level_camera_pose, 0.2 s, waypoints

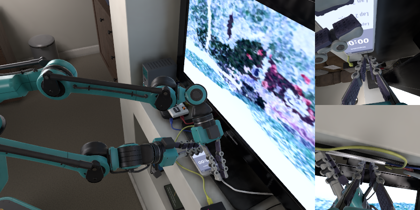R 138 717 601, 84 34 42, -45 0 89, 13. L 200 716 496, 31 72 -63, 90 0 44, 10. Camera 757, 0 66 75, 100 -1 0
R534679400584534542455500589013 L550679374531572437590500544010

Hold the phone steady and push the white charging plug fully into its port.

R534682400582538542454500589014 L550679374531572437590500544000
